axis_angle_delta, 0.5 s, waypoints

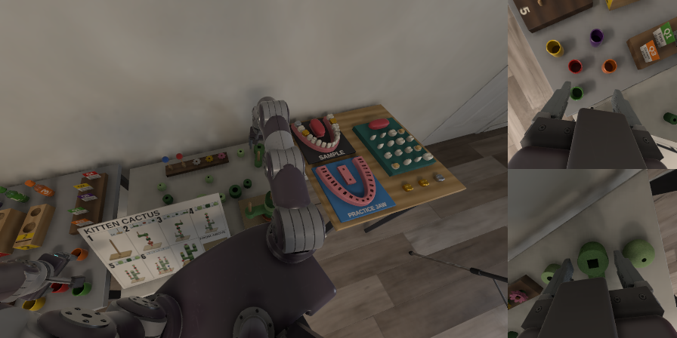R 551 -402 45, 1 -1 -100, -57 -82 0, 78. L 345 432 187, 33 28 -90, 65 -76 0, 78. Base. Head -31 57. Camera 3 -37 828, 47 -28 -84, -52 -86 0

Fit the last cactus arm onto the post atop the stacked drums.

right position: 0.0 0.0 -2.0; rotation: -0.10 -0.99 -0.11 0.1
left position: 0.0 0.0 0.0
base: 0.0 0.0 0.0
